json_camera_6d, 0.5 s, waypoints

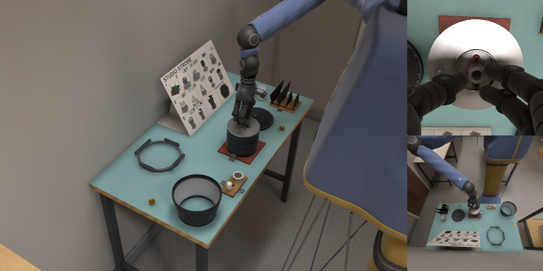R 170 -75 1853, -3 78 62, -55 51 -66, 16, tips 0 -20 176, 15 20 178, -15 17 177. Base. Camera 2070, 0 -76 -65
{"arm": {"position": [0.170, -0.075, 1.853], "rotation": [0.837, 0.359, -0.412, -0.546, 0.510, -0.664], "gripper": 0.016, "thumb": [0.000, -0.020, 0.176], "index": [0.015, 0.020, 0.178], "middle": [-0.015, 0.017, 0.177]}, "base": [0.000, 0.000, 0.000]}

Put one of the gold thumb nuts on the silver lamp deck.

{"arm": {"position": [0.188, -0.121, 1.827], "rotation": [0.996, 0.059, -0.071, -0.092, 0.621, -0.778], "gripper": 0.025, "thumb": [0.000, -0.024, 0.176], "index": [0.015, 0.023, 0.178], "middle": [-0.015, 0.023, 0.178]}, "base": [0.000, 0.000, 0.000]}
